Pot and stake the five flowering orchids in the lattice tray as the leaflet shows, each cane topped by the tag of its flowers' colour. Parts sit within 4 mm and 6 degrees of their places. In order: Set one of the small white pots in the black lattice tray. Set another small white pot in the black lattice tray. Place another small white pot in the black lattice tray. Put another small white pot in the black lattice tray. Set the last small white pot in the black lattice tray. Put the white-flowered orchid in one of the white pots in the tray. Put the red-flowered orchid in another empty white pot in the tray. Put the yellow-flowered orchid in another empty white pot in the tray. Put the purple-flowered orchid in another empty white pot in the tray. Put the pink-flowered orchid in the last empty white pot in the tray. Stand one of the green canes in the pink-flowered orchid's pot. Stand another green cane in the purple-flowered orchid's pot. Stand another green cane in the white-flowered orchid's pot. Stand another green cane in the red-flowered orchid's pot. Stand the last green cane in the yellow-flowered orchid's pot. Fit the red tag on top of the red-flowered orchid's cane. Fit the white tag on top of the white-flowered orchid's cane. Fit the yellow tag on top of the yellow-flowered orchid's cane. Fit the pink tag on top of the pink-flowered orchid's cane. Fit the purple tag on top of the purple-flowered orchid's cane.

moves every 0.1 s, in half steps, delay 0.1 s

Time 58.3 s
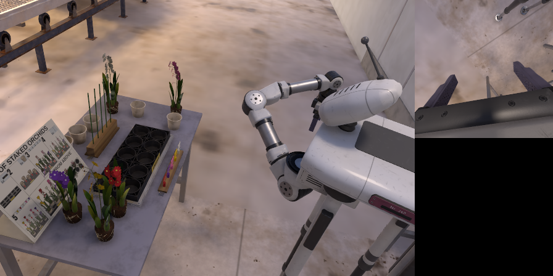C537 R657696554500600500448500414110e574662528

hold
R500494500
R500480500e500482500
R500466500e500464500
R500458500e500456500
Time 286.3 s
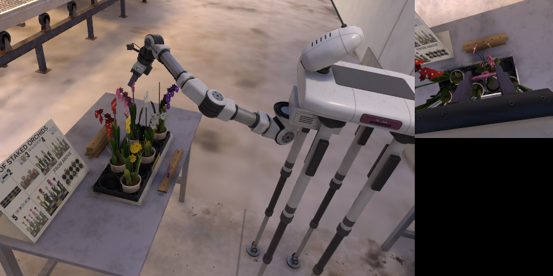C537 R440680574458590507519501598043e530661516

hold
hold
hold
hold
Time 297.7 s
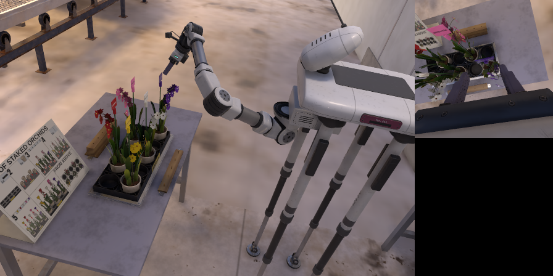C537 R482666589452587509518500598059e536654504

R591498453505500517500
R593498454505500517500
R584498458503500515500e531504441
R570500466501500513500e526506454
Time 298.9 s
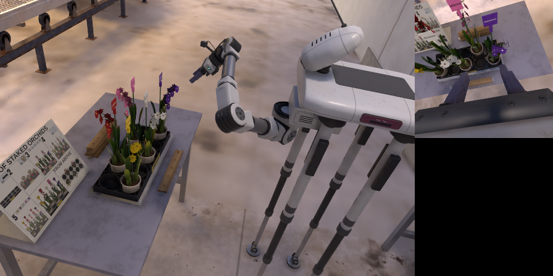C537 R505665573437577512519501598059e546657482

R415502436
R412502433
R410500430
R410500432
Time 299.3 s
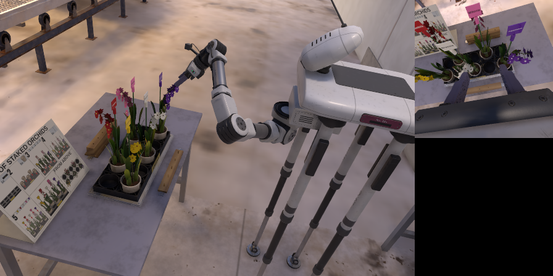C537 R488666559437577512519500598059e548663475

R410502432
R410502432
R410500430e495522497
R410500432
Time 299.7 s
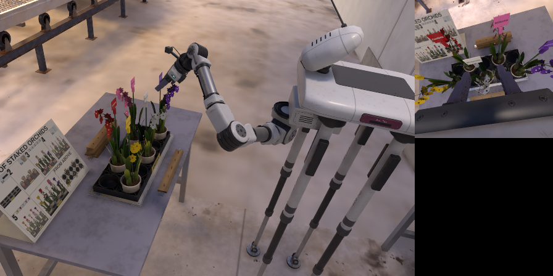C537 R469666545438577512519500598052e548668473

R409500434
R410500432500498502500
R413500435
R424500443
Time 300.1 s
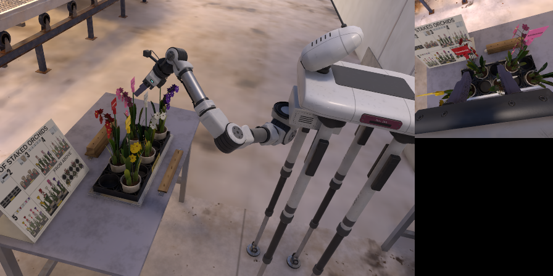C537 R450667530438577511518500598052e546670476

R439500457
R466500477
hold
hold
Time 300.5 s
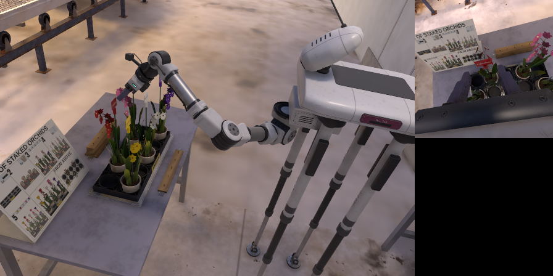C537 R440667522438578511518500598052e544669478

hold
hold
hold
R485518503
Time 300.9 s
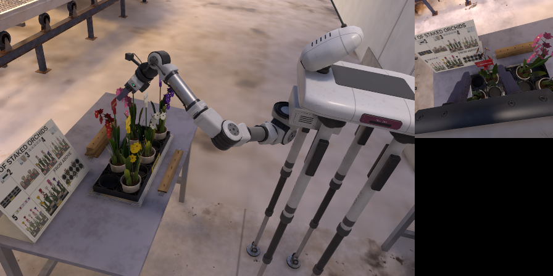C537 R440667522437577511518500598052e544669478

R468538506
R459550510
R459548510
R468538506
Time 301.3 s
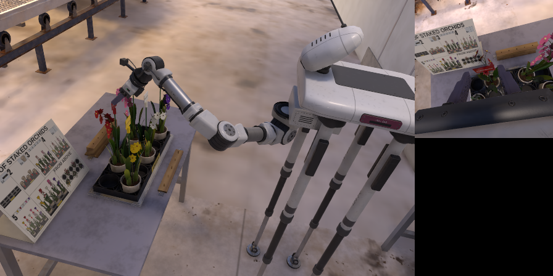C537 R434675524438577511518500598052e541672481

R477530503500500500493
R487516501
R493508503
R498502502500500502493
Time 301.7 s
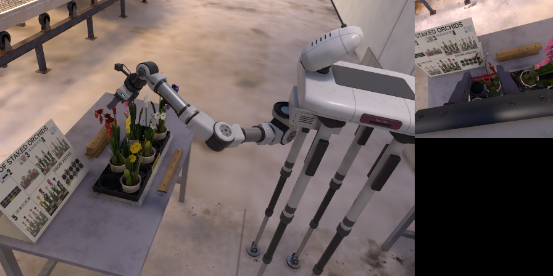C537 R429680524438577511518500598045e539675483

R500502500500500500493
hold
R500500500
R500500502500500500493
R500500500500500500504
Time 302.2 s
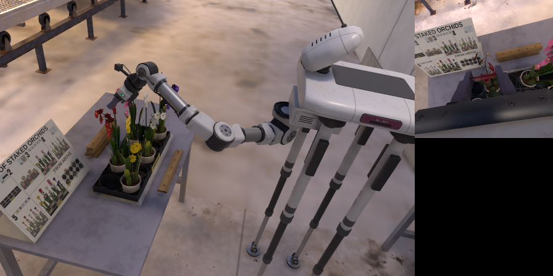C537 R429680525438577511518500598043e539675483

R500500500
hold
hold
R515498497502500502500
R528496494501500504500
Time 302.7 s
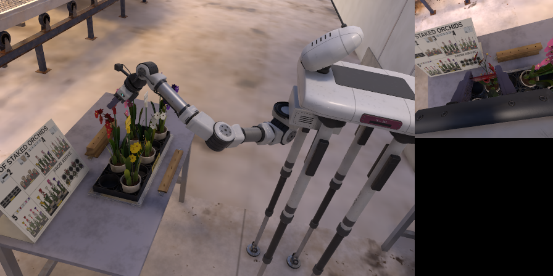C537 R429680525438577511518500598043e539675483

R524496493501500506500
R509496498501500504500
R494500501
R485500503
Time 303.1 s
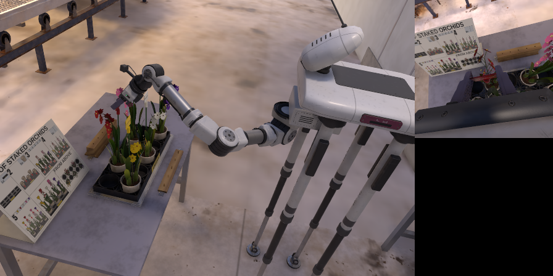C537 R433679523435575512518500598043e542677478

R485500505
R485500503
R489502502
R496504501
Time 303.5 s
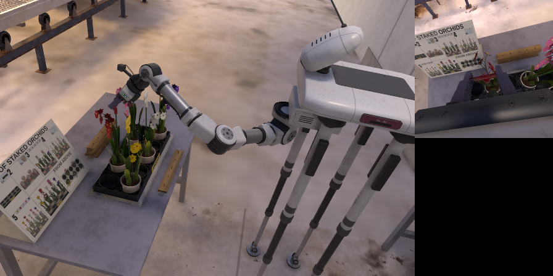C537 R430680524435575512518500598043e540676481

hold
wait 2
R500500500500500500516
hold
hold
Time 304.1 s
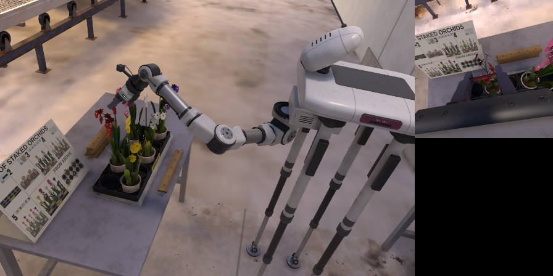C537 R430680524435575512518500598043e540677481

hold
hold
hold
R502496500
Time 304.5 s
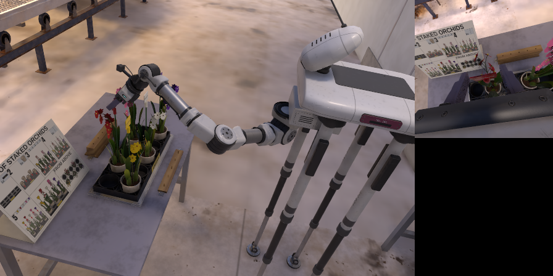C537 R430680524435575512518500598059e540677481

R513478499
R526458495
R538450494
R548454496e518484481
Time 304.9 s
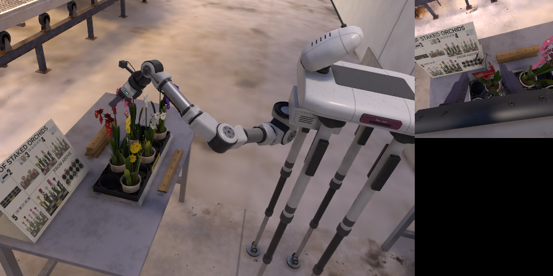C537 R434673524435575512518500598059e542673479

R562464498e527496469
R577476502
R591486504
R601492506
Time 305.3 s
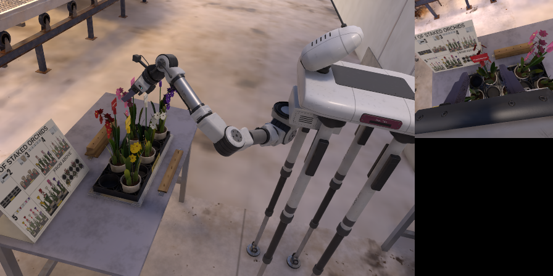C537 R447667524434574512518500598059e547672474

R605494507
R607496508
R607496508
R603496507
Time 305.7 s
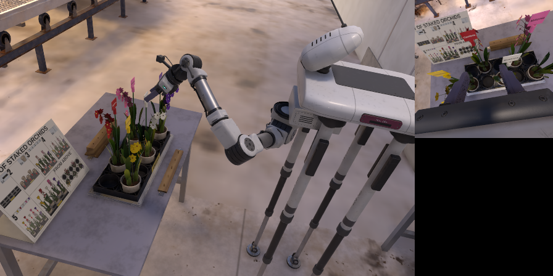C537 R469666525434574511518501598059e557673464

R589496506
R568496506
R540498504e510506492
Re500506498
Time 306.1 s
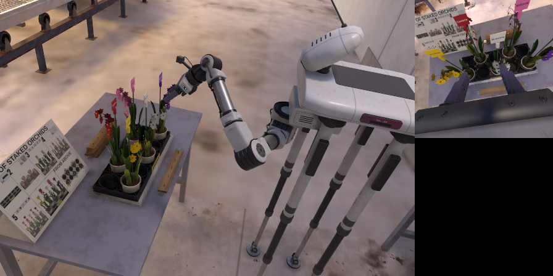C537 R487664527434574511518501598059e565673457

hold
hold
hold
hold
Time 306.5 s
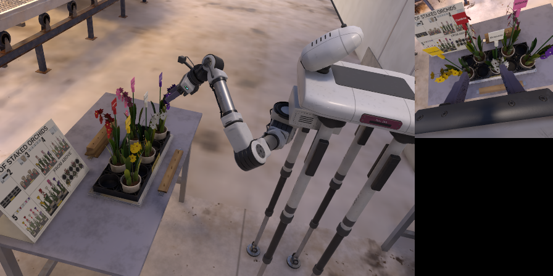C537 R487665527434574512518500598059e565673458

hold
hold
hold
hold
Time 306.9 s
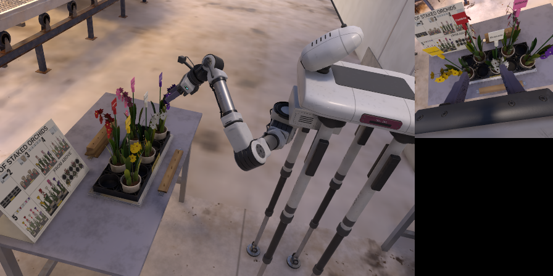C537 R487665527434574512518500598059e565673458

hold
hold
hold
hold
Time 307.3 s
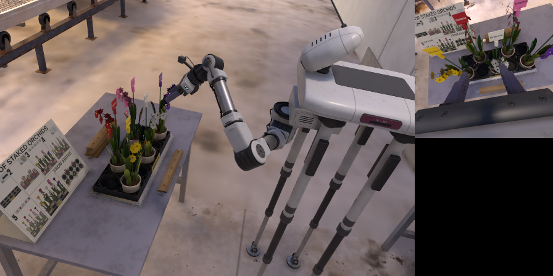C537 R487665527434574512518500598059e565673458

done
